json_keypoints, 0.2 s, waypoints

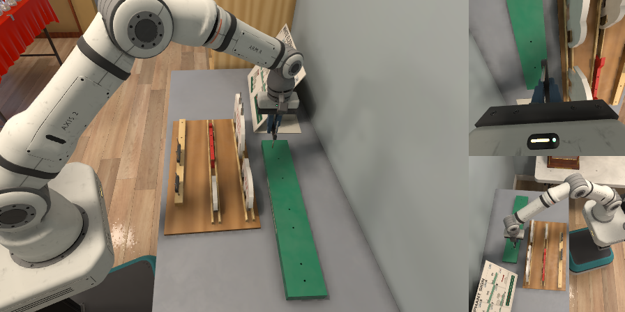R 695 68 178, -1 0 -100, -92 38 1, 9. Base. Camera 303 -446 732, 31 60 -73, 90 -43 3
{"arm": {"points": [695.9, 67.9, 298.3, 708.3, 63.0, 178.2, 681.6, 74.0, 178.5]}, "base": [0.0, 0.0, 0.000]}

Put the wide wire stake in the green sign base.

{"arm": {"points": [712.2, 37.1, 257.1, 721.1, 33.6, 137.0, 702.6, 41.3, 137.1]}, "base": [0.1, 0.0, 0.000]}
